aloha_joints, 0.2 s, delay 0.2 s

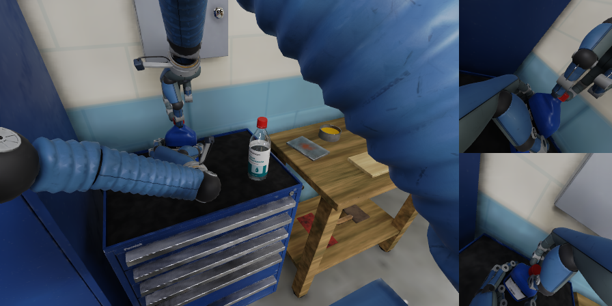R joints 136 -23 -15 82 -133 24 158, 859 -161 1188, 1 0 -100, 100 -4 1, 29, tips 26 47 198, 41 101 199, 11 104 200, -19 69 90. L joints 92 -12 52 74 26 83 25, 859 -161 1067, 84 -45 -30, -47 -88 -1, 108, tips 26 -8 198, 41 -142 200, 11 -141 200, -19 -69 90. Torso joints 382. Camera 106 -36 1563, 75 -32 -58, -39 -92 0
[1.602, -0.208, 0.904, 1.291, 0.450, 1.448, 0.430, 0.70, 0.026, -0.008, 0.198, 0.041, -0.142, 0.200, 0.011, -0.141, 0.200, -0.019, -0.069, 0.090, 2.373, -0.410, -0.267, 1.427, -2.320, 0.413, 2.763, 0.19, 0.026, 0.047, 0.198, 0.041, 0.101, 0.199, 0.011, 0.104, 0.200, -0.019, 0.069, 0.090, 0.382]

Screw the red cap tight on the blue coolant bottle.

[1.602, -0.208, 0.907, 1.291, 0.451, 1.447, 0.431, 0.61, 0.028, -0.030, 0.198, 0.041, -0.132, 0.200, 0.011, -0.129, 0.199, -0.019, -0.069, 0.090, 2.378, -0.363, -0.228, 1.424, -2.330, 0.407, 2.684, 0.24, 0.026, 0.042, 0.198, 0.042, 0.105, 0.199, 0.011, 0.109, 0.200, -0.019, 0.069, 0.090, 0.383]
